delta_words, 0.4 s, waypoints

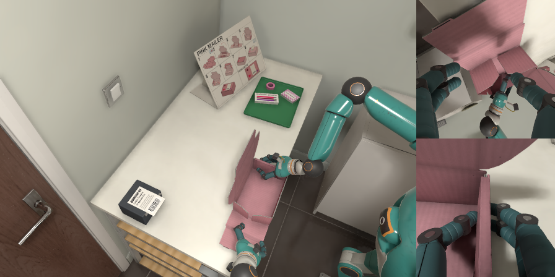R 220 1051 685, -67 61 42, 40 -19 90, 4, tips 0 -17 143, 12 5 146, -12 2 142. L 146 1012 374, 22 66 72, -65 -45 61, 70, tips 0 44 145, 12 -43 147, -12 -43 147. Base. Camera 1880, 0 78 62, 100 0 0

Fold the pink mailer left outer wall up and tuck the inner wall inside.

R down 9 away 1 tipaway 2 cw 1 tipleft 1 close 4t500522490i500477487m500491495 L up 1 near 42 tipaway 4 cw 12 tipleft 22 open 1t500500500i500500500m500500500
